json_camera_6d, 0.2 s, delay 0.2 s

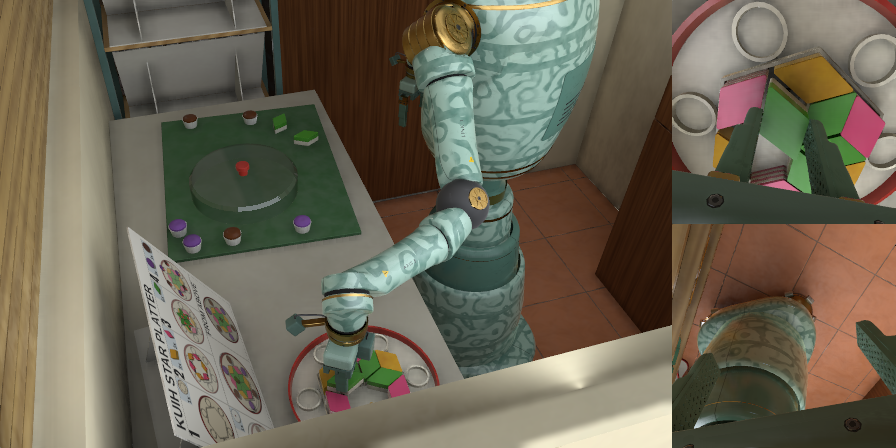R 220 -318 1897, -1 75 67, 56 -55 62, 110. L 17 263 1159, 0 74 67, 28 -65 71, 35. Base. Camera 1034, 0 -74 -67
{"right": {"position": [0.220, -0.318, 1.897], "rotation": [-0.828, -0.380, 0.412, 0.561, -0.548, 0.621], "gripper": 0.110}, "left": {"position": [0.017, 0.263, 1.159], "rotation": [-0.960, -0.190, 0.205, 0.279, -0.647, 0.709], "gripper": 0.035}, "base": [0.000, 0.000, 0.000]}

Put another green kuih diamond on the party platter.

{"right": {"position": [0.220, -0.318, 1.897], "rotation": [-0.828, -0.380, 0.412, 0.561, -0.548, 0.621], "gripper": 0.110}, "left": {"position": [0.013, 0.275, 1.170], "rotation": [-0.960, -0.190, 0.205, 0.279, -0.646, 0.710], "gripper": 0.032}, "base": [0.000, 0.000, 0.000]}
